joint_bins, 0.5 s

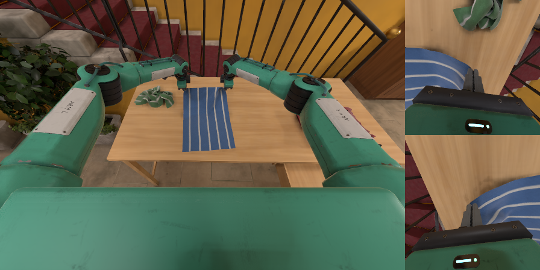R joints 79 14 -93 46 74 -62 -53, 847 -147 961, 34 0 -94, -94 -1 -34, 3. L joints 84 10 -108 46 86 -57 -49, 841 116 961, 33 0 -94, 94 0 33, 2. Torso joints 755. Base. Head 0 57. Camera 128 0 1531, 53 0 -84, 0 -100 0

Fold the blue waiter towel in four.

135 154 124 183 116 122 158 6 146 148 115 184 117 129 169 5 129 128 128 128 128 128
